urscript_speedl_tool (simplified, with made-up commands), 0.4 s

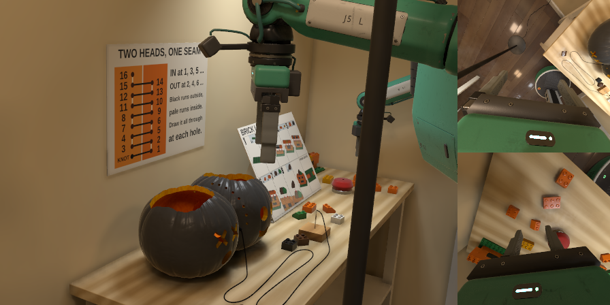R 522 468 1979, 0 100 2, 21 2 -98, 49. L 63 181 802, 0 100 0, -1 0 100, 110. Base. Camera 1345, 1 24 97, 100 -5 0

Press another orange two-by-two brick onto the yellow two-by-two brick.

right: speedl(in_tool([0.154, 0.154, 0.035, 0.00, 0.01, 0.72]), a=5)
right: rq_move(140)
left: speedl(in_tool([0.000, -0.001, 0.000, 0.00, 0.00, 0.00]), a=5)
left: rq_move(0)
set_base([0.000, 0.000, 0.000])
